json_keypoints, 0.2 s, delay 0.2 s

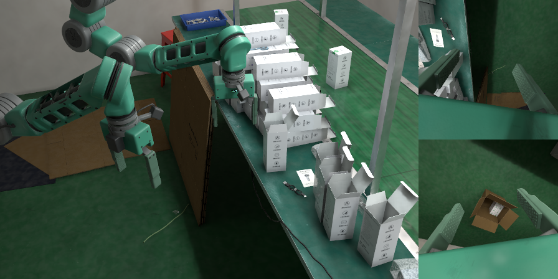R 459 -111 410, 5 5 -100, 100 -3 5, 104. L 446 300 321, 0 0 -100, -78 -63 0, 104. Base. Camera 1122 -667 1096, -51 64 -58, 80 60 -5
{"right": {"points": [452.6, -116.6, 529.8, 396.7, -108.6, 407.1, 520.5, -112.6, 413.1]}, "left": {"points": [445.6, 300.4, 441.2, 398.0, 260.9, 321.2, 494.3, 339.0, 321.3]}, "base": [0.0, 0.0, 0.000]}

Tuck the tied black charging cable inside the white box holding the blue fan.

{"right": {"points": [452.6, -116.5, 484.3, 397.0, -108.5, 361.4, 520.8, -112.6, 367.7]}, "left": {"points": [445.7, 300.5, 394.3, 398.1, 261.0, 274.2, 494.5, 339.0, 274.4]}}
